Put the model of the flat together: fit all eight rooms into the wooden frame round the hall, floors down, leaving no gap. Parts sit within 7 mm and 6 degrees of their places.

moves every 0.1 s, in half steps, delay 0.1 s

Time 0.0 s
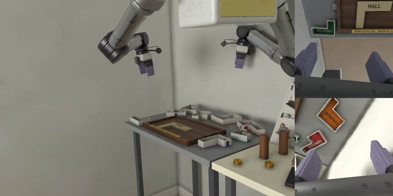C511 R619540626483598513528492596094e660533555 L497543619514599508536503407094e465504537

hold
B500502504
B500508514
B500516528
B500523542
B501530554
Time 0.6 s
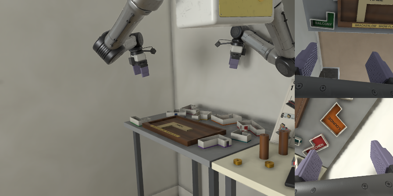C511 R608540626482598512523492597094e654533556 L486543612513599509541503409094e461504531

B503536564
B504540570
B506541574
B509541574
B511539572
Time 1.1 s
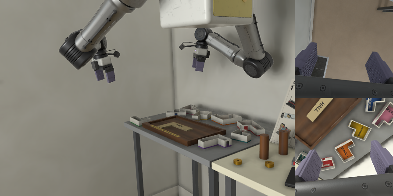C511 R557541622480598507498492600094e622533565 L443543578511599512562503422094e440504495

B512535567
B513530560
B512524549
B509518537
B505511523
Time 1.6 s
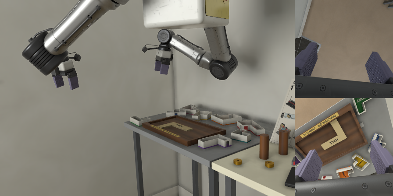C511 R511540611479598503476492597094e585533570 L409543543508599514578503438094e425504459

B502505510
hold
hold
hold
hold
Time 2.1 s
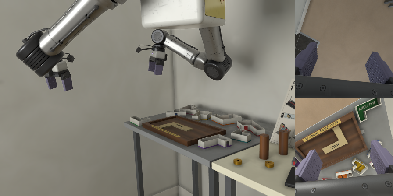C511 R506540609479598502473492596094e578533570 L406543538507599515580503440094e423504452

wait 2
R498500504502500500500
R496502510506498502500
R496504516510498504500
R494506522514498506500e502504492
R492506530520496508500e500504490
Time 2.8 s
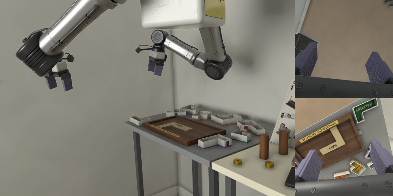C511 R506541611477597506472488595094e579532570 L406543538507599515580503440094e423504452

R492504538524494508500e502504490
R494504544530492506500e506502490
R494502550536490506500e506502488
R494500554540488506500e506504486
R498496560546488502500e506504484
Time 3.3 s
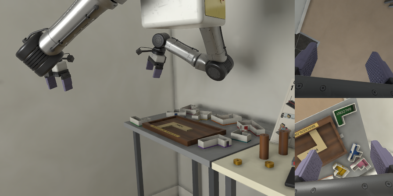C511 R504542621470591527468463587094e580533567 L406543538507599515580503440094e423504452

R500490564552486498500e508504484
R504486566556482494500e508504482
R506480566560480490500e510504480
R508472562566478484500e510504480
R510464558572476476500e510504480
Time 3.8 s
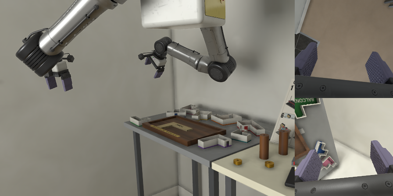C511 R504539638465570562455429555094e581534563 L406543538507599515580503440094e423504452

R510458552576474470500e510504480
R508450544580474462500e510502480
R504442532584474454500e508502482
R498436522588472446500e506502486
R490436512592472436500e506502490
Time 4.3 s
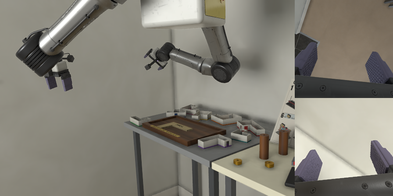C511 R506527651461526588427433487094e584535559 L406543538507599515580503440094e423504452

R482434500596474430500e504500494
R472438486598476424500e502498498
R464450474602478418500
R456466466604478414500
R454484460604478412500
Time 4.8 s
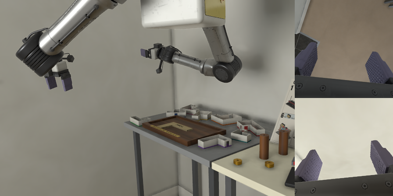C511 R500511650440481578421526445094e585534558 L406543538507599515580503440094e423504452

R456504458602478414500
R460526458598478414500
R466546458596476416500e502496514
R478560466590474418500e498498508
R488576472582472420500e498498508
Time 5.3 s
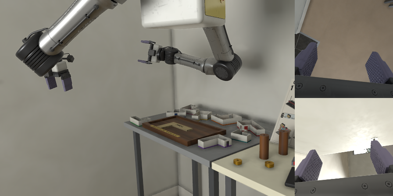C511 R489514639410485541485599502094e586533561 L406543538507599515580503440094e423504452

R502580480576470424500e502494512
R514584488570468426500e502496512
R524584492560468430500e500496510
R534580498554468434500e500496510
R540574502546470440500e502496510
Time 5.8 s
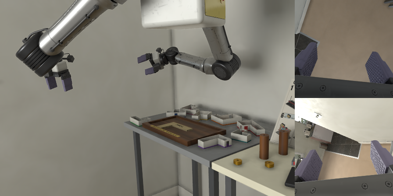C511 R490535634407532519536564568094e586532563 L406543538507599515580503440094e423504452

R544566506538472444500e502496510
R546556506530474448500e500496508
R546548508524476454500e500496506
R544540506520478460500e500498506
R538530506516482468500e500498504
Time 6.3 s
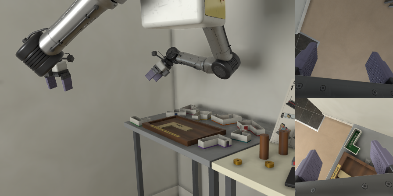C511 R501551635426566515536520591094e586531565 L406543538507599515580503440094e423504452

R532522506510486474500e500498504
R526518504506490480500e500498504
R516512502504492486500e500500502
R508506500
R502500502502500498500
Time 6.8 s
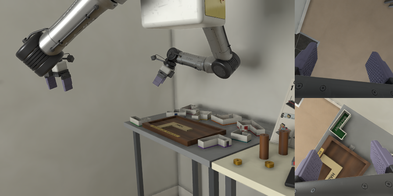C511 R510559637444582514525501597094e586531566 L406543538507599515580503440094e423504452

hold
R500500500500500500500
hold
R500502500 L500502500
R500514500e500514500 L500514500e500514500
R500530500e500532500 L500532500e500532500
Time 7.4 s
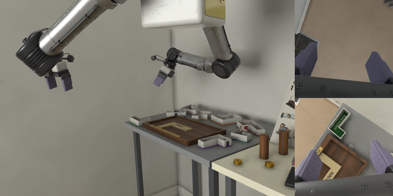C511 R511559637444582514524500597094e586531566 L406543538507599515580503440094e423504452

R500546498e498544500 L502546500e500544500
R500552500e498546498 L500552500e502546500
R500550500e498544498 L500548500e502546500
R500544500e500542500 L500544500e502544500
R500538500e500540502 L500538500e500540500
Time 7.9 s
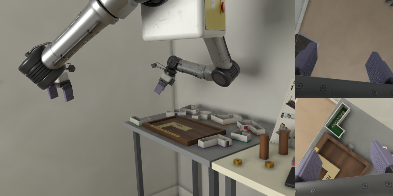C511 R511570637444582514524500597094e586542566 L406555538507599514580503440094e423515452

R500526500e502538504 L500528500e496536500
R500510500
hold
hold
hold
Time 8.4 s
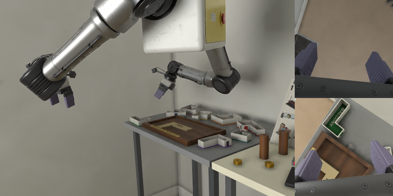C511 R511576637444582514524500597094e586549566 L406560538507599515580503440094e423522452

hold
R504504506500500500460
R510508514500500500460
R520516528500498500460
R528526540
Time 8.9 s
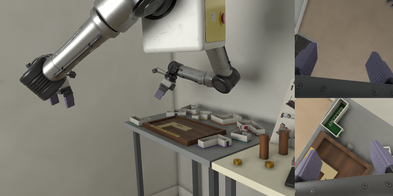C511 R512577638444582514524500597094e586548567 L406560538507599515580503440094e423522452

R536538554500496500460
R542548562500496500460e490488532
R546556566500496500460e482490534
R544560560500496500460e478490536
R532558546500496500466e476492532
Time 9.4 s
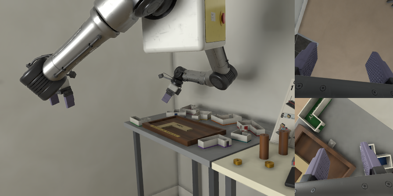C511 R520586651444582512521500598061e584545575 L406560538507599515580503440094e423522452

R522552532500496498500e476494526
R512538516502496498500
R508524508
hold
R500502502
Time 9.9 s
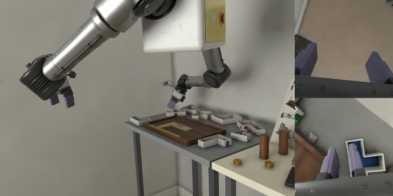C511 R527600660444582510517500599022e579544580 L406560538507599515580503440094e423522452

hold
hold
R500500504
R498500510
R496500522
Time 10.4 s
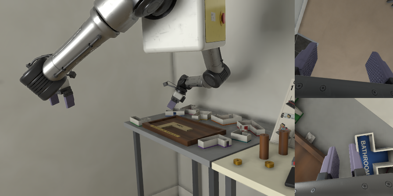C511 R527600661444582510517500598022e579544581 L406560538507599515580503440094e423522452

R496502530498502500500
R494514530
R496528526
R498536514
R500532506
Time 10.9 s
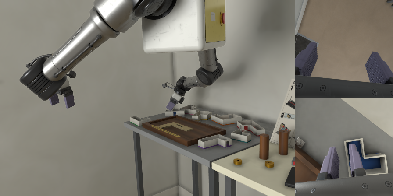C511 R526604668444582510518501598022e572541588 L406560538507599515580503440094e423522452

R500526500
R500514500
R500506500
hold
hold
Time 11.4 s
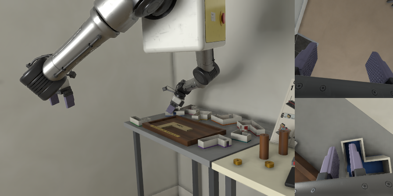C511 R526609668444582510518501598022e569541589 L406560538507599515580503440094e423522452

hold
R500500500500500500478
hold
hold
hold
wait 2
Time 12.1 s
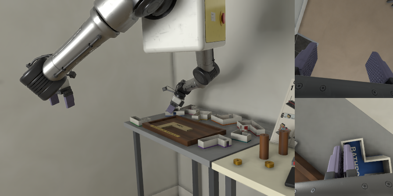C511 R526609668444582510518501598003e569541589 L406560538507599515580503440094e423522452

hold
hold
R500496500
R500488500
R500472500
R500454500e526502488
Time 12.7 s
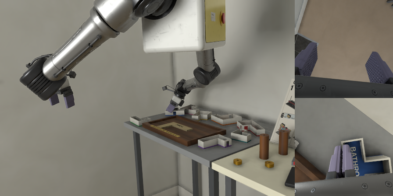C511 R526607668444582510518501598002e569541589 L406560538507599515580503440094e423522452

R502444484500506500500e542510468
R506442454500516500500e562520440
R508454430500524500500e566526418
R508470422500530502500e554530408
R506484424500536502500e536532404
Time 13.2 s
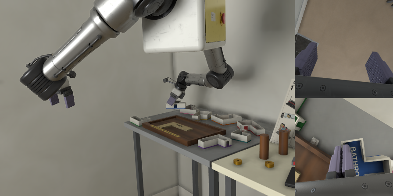C511 R527593658446582518531500595002e582545578 L406560538507599515580503440094e423522452

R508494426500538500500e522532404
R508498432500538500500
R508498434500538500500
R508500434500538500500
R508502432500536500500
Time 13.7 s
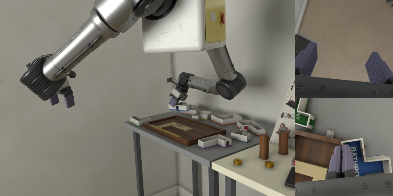C511 R529591639455582536562500578002e588553552 L406560538507599515580503440094e423522452

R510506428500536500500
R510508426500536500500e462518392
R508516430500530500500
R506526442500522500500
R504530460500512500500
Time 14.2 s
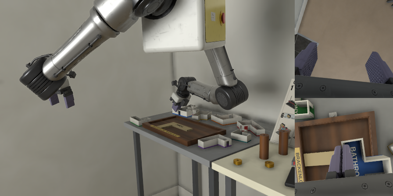C511 R532594620468582548583500556002e580558526 L406560538507599514580503440094e423521452

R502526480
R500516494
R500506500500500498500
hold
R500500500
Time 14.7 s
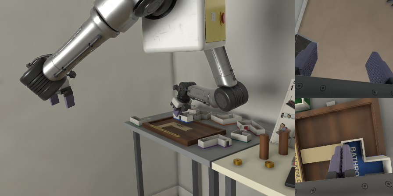C511 R532599616470582549585500552002e578558518 L406560538507599515580503440094e423522452

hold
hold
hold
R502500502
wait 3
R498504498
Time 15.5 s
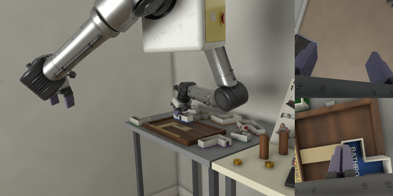C511 R532599616470582549585500552002e578558518 L406560538507599515580503440094e423522452

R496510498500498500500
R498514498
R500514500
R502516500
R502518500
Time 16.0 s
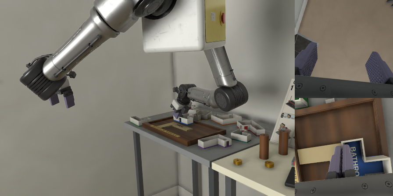C511 R532602616470582549585500553002e578558518 L406560538507599515580503440094e423522452

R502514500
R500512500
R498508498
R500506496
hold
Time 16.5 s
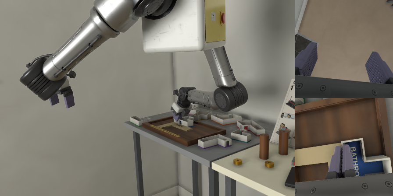C511 R532605616470582549585500553002e577558519 L406560538507599515580503440094e423522452

hold
hold
R500502500500500500520
hold
hold
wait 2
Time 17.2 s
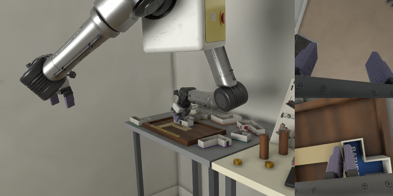C511 R532606616470582548585500553012e577558518 L406560538507599515580503440094e423522452

hold
R500498500
R500492500
R498482500
R492466504500498500500
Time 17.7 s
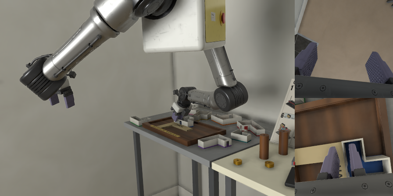C511 R532605616470582548585500553022e577558518 L406560538507599515580503440094e423522452

R482454510498492500500
R460454520498474500500
R440462530498454498500
R434474532496442496500
R436484530496438496500e522488614
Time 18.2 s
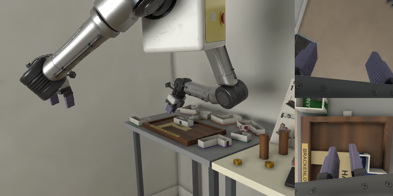C511 R522594620460583539570500572022e581557529 L406560538507599515580503440094e423522452

R438494526496436496500e512484612
R440498524496436496500e504478612
R446498526498436494500e494474610
R446498526498436494500e480472606
R444500524498436494500e466472600
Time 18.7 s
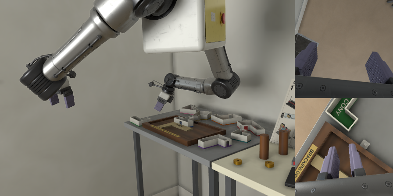C511 R508593626451586512523500597022e584552559 L406560538507599515580503440094e423522452

R444502526500436496500e454472594
R444508528500440496500e442474586
R444514528502444494500e430476576
R448522526502456496500e428482556
R460528522500470498500
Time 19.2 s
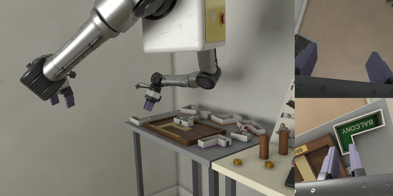C511 R491595634458589483463500593022e570545583 L406560538507599515580503440094e423522452

R478528512500484498500
R490520504
R498512500
hold
R500500500
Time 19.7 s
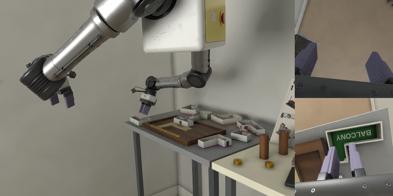C511 R487601637460589478453501588022e560544588 L406560538507599515580503440094e423522452

hold
R500502500
R500506500
R500514500502500502500
R500526500
R500534500
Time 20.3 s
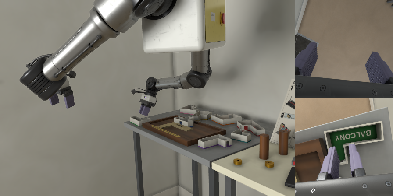C511 R487603637460589479454500589022e560544588 L406560538507599515580503440094e423522452

R498528502
R500518502
R500508500
hold
hold
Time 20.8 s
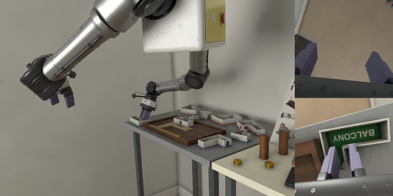C511 R487608637460589479453500589022e557545587 L406560538507599515580503440094e423522452

hold
R500500500500500500478
hold
hold
hold
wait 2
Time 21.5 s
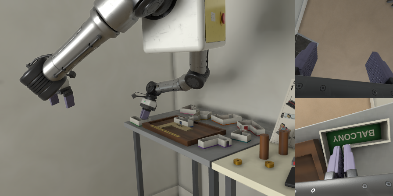C511 R487608637460589479453499589003e557545587 L406560538507599515580503440094e423522452

hold
R500492500
R500482500
R502464500e514498500
R504448498e522496500
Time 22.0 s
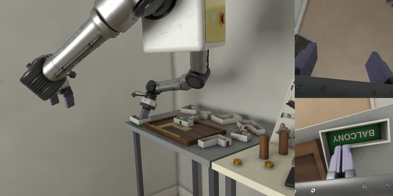C511 R487606637460589479454500589002e558545588 L406560538507599515580503440094e423522452

R514436484e542496496
R528434464
R544446442
R556460428498498500500
R562474418e586500452
